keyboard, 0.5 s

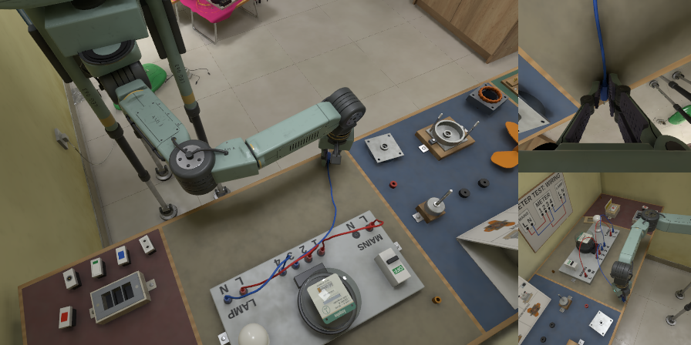R 177 817 521, 1 100 9, -99 0 12, 13. Base. Camera 836, -3 86 50, 100 4 0

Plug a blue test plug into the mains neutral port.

> d2 r37 s25 k15 q4 l2 x13
